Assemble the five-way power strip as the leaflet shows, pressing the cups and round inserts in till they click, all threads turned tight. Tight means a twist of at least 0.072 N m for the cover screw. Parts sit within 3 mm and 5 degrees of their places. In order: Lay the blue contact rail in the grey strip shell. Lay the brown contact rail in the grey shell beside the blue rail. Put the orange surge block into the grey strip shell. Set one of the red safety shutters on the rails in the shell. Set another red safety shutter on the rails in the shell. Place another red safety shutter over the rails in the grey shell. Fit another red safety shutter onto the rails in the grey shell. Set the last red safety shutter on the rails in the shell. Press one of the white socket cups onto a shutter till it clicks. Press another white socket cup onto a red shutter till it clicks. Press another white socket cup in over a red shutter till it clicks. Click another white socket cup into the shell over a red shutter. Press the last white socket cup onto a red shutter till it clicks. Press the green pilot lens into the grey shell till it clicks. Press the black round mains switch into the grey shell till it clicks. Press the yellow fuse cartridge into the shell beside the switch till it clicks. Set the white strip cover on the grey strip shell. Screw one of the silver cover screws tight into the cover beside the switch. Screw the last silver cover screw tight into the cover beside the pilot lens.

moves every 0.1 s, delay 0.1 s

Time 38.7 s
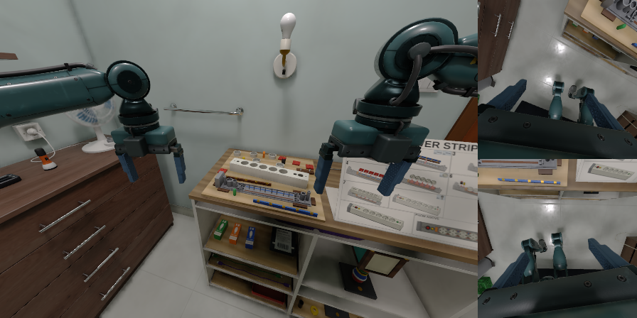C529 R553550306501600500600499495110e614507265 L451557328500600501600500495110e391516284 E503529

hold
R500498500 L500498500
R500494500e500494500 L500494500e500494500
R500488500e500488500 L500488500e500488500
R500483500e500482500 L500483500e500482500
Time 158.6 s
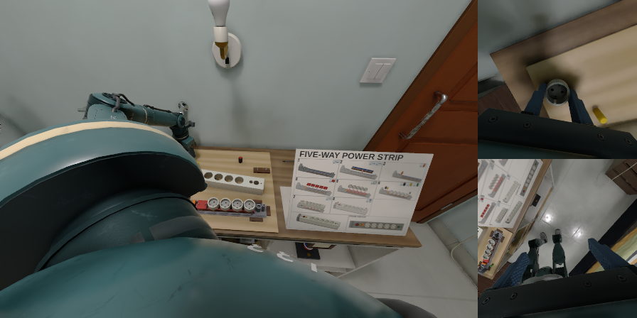C545 R594544248500600499568499427110e609501176 L437643403507599508580500440041e420547337 E547545

L513470468500512500500
L516476458500516499500
L518483453500518499500e478475477
L519489450500519500500e482481479
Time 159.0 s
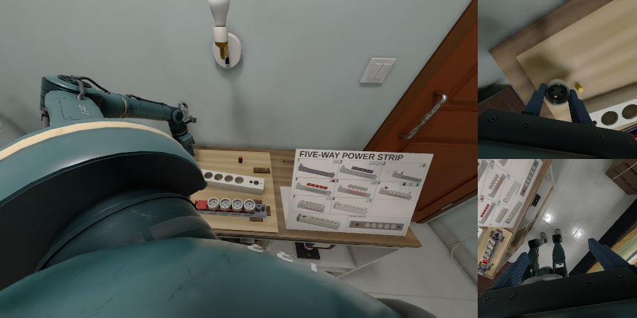C545 R594544248500600499568499427110e609501176 L441631391508599508569500428041e411535329 E547545

L520493449499519500500
L520496448499520500500
L519499449499520500500
L520501449500519500500
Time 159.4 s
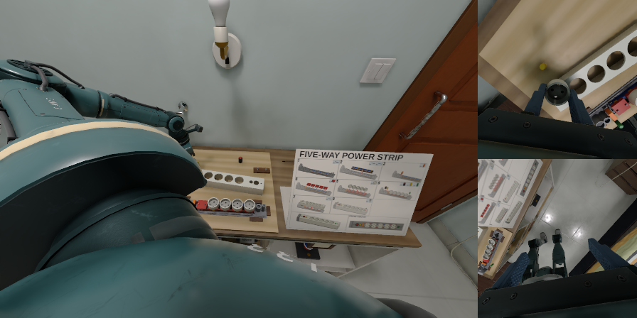C545 R594544249500600499568499427110e609501176 L449627369509599506546501411041e404527321 E547545

L520503448500519500500
L520504449499519499500
L519506449499520500500
L517509452499519500500
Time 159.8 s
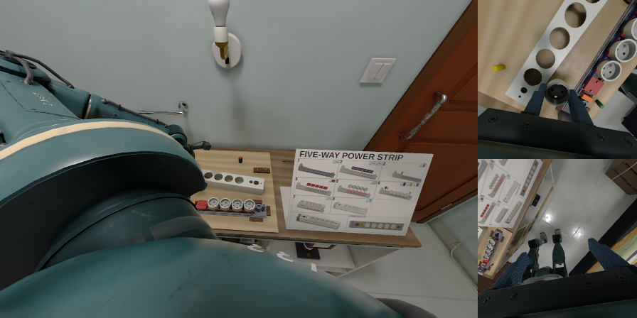C545 R594544248500600499568499427110e609501177 L458628347511599503519501402041e403523318 E547545

L516511457500516500500
L511515472500510500500
L506517486499505500500
L501512496499502500500
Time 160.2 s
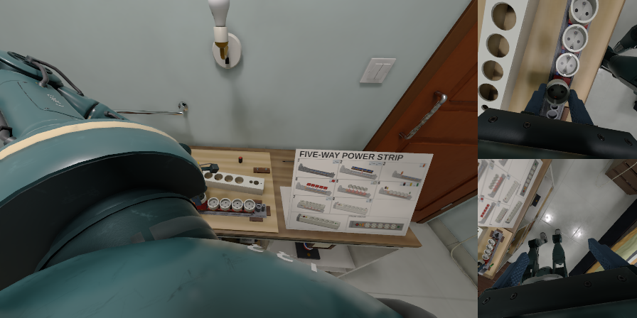C545 R594544249500600499568499427110e609501177 L464633330511599501496501400041e405526322 E547545

L500505500
hold
hold
hold
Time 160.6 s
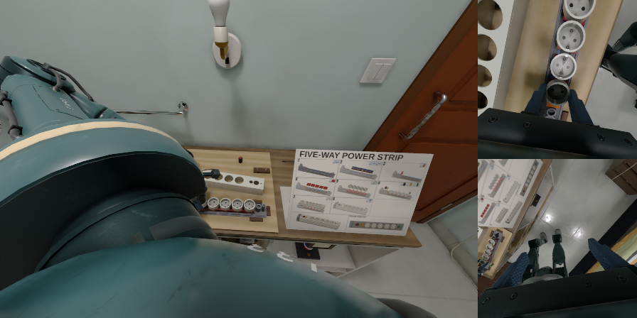C545 R594544248500600499568499427110e609501176 L465636329511599499494500400041e406528324 E547545

L500501500
L500503500
L500504500
L499504500
hold
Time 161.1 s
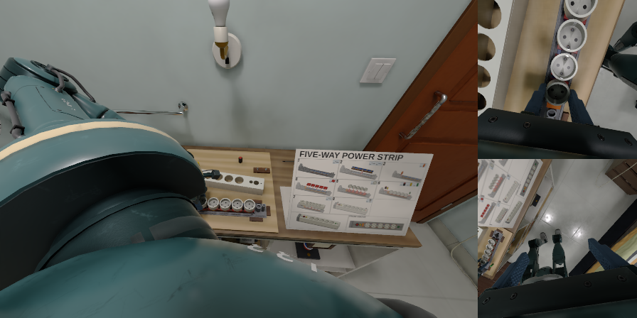C545 R594544248500600499568499427110e609501176 L465638329511599500494500400041e407529324 E547545

L500502500
hold
hold
L500501500500500500510
hold
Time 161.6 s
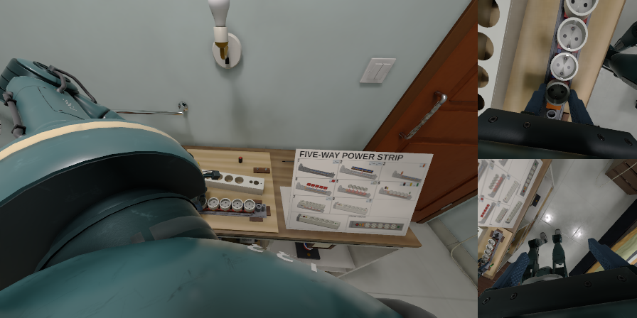C545 R594544248500600499568499427110e609501176 L464638329511599500494500400041e407529325 E547545

hold
hold
L500498500
L500492500
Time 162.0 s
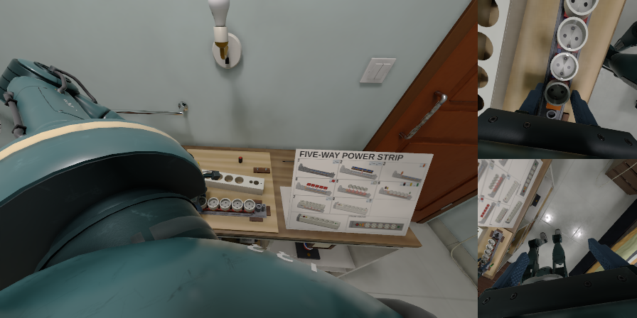C545 R594544248500600499568499427110e609501176 L464638329511599499494500400051e407529325 E547545

L501486500e495494492
L500488499501500505500e498500497
L499494499501500510500e503509505
L500499500500500508500
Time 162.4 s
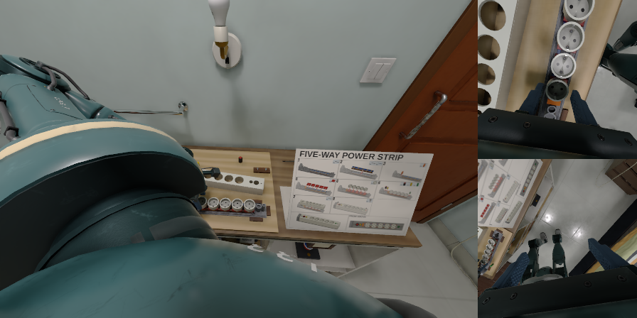C545 R594543248500600499568499427110e609501177 L464634329508600500494501400051e406528323 E547545

L500500501
hold
L500500500500500500478
hold
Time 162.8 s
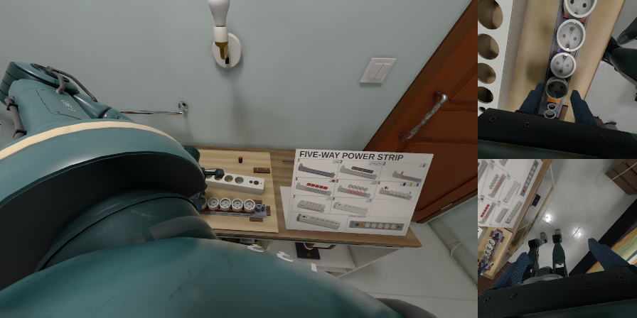C545 R594544249500600499568499427110e609501176 L464634329501600500494500400051e407530325 E547545

hold
hold
hold
hold
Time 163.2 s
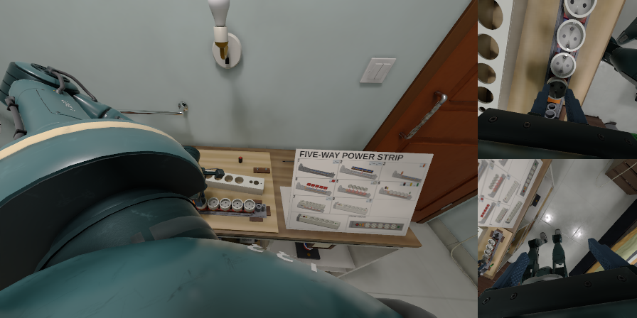C545 R594544248500600499568499427110e609501176 L464634329501600500494500400029e407530325 E547545

hold
L500503500
L500506500
L500511500
L500514500
L500515500500500500500
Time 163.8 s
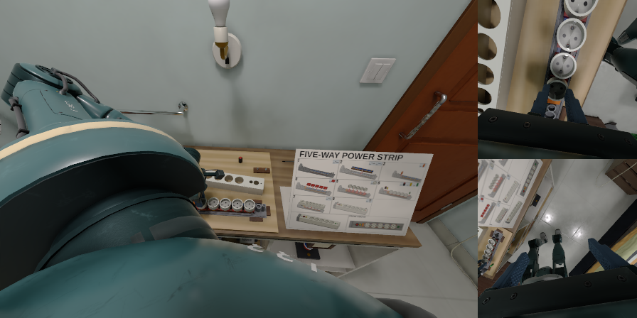C544 R594544249500600500568500427110e609501177 L464635329501600501494501400029e407531326 E547545

hold
hold
hold
L499501500
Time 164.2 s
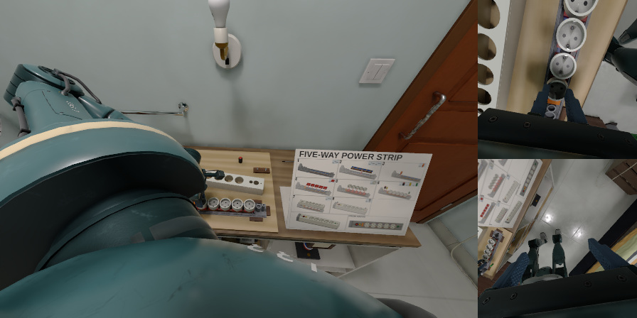C544 R594544249500600500568500427110e609501177 L464635329500600501494501400029e407531326 E547545

L496490497
L485490482
L475496468
L478507471
